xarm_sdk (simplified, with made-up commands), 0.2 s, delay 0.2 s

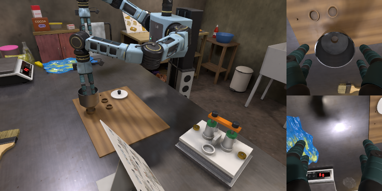R 526 -170 333, 0 0 -100, 0 100 0, 112, tips 19 -66 131, 19 66 131, -19 66 131, -19 -66 131. L 578 259 162, -1 0 -100, -3 100 0, 101, tips 19 59 131, 19 -58 131, -19 -58 131, -19 59 131. Base. Camera 587 1038 578, -31 -79 -53, -94 34 4
right.set_servo_cartesian([526.1, -170.1, 332.6, -180.0, -0.1, 180.0])
right.set_gripper_position(850)
right.move_thumb(18.6, -65.9, 131.2)
right.move_index(18.6, 65.7, 131.2)
right.move_middle(-18.6, 65.7, 131.2)
right.move_ring(-18.6, -65.7, 131.2)
left.set_servo_cartesian([577.7, 259.1, 162.4, 180.0, -0.3, -178.6])
left.set_gripper_position(769)
left.move_thumb(18.6, 58.8, 131.2)
left.move_index(18.6, -58.4, 131.0)
left.move_middle(-18.6, -58.4, 131.1)
left.move_ring(-18.6, 59.1, 131.1)
base.move(0.0, 0.0, 0.0)

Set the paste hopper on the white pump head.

right.set_servo_cartesian([525.6, -169.6, 332.9, -179.9, -0.1, 180.0])
left.set_servo_cartesian([579.1, 261.0, 153.7, 180.0, 0.1, -178.7])
left.set_gripper_position(772)
left.move_thumb(18.7, 59.0, 131.2)
left.move_index(18.6, -58.8, 130.9)
left.move_middle(-18.6, -58.7, 131.0)
left.move_ring(-18.6, 58.6, 130.9)
